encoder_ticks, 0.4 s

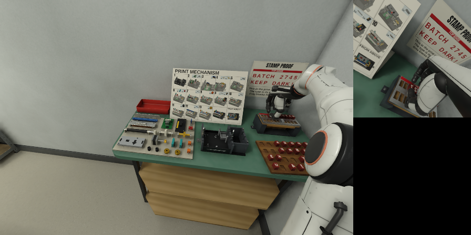R joints 16 24 72 1 58 -44, 761 -131 84, 0 -1 -100, 100 10 0, 8, tips 24 46 155, 25 88 157, 9 62 99, -14 59 87, -31 57 79. Torso joints 304. Base. Camera 25 180 535, 77 22 -60, 28 -96 0
2230,2321,2869,2058,2712,1545,8,24,46,155,25,88,157,9,62,99,-14,59,87,-31,57,79,304,0,0,2048

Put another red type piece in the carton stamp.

2257,2236,2964,2085,2714,1493,8,24,45,155,24,88,156,9,62,104,-14,59,91,-30,54,83,304,0,0,2048
